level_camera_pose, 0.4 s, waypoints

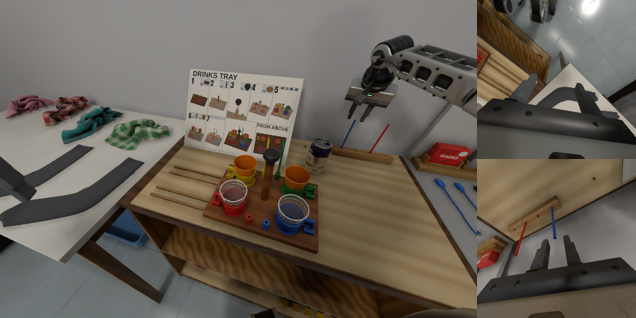R 405 275 534, 19 94 29, -83 -1 56, 28. L -360 202 148, 0 100 0, -98 0 -22, 75. Base. Head -13 41. Camera 445, 0 66 75, 100 0 0
R601569383519594529417499556028 L410551287500600500402500478075 B500500500 E500500

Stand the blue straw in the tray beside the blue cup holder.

R601577384
